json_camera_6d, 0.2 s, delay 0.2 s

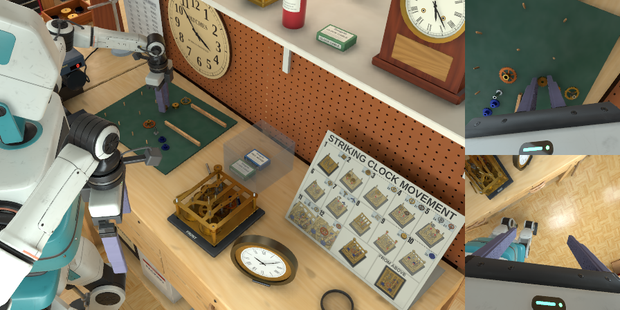R -211 155 969, 1 71 70, 10 70 -71, 128. L -250 -179 1851, 2 71 70, 31 -67 68, 24. Base. Camera 1199, -1 -71 -70
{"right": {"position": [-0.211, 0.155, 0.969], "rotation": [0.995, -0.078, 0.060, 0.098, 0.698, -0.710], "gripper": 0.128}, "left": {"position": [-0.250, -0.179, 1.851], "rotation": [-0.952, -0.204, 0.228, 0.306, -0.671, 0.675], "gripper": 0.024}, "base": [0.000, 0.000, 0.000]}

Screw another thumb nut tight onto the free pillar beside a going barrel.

{"right": {"position": [-0.211, 0.155, 0.969], "rotation": [0.995, -0.078, 0.060, 0.098, 0.698, -0.709], "gripper": 0.128}, "left": {"position": [-0.242, -0.195, 1.769], "rotation": [-0.973, -0.154, 0.170, 0.230, -0.685, 0.691], "gripper": 0.013}, "base": [0.000, 0.000, 0.000]}
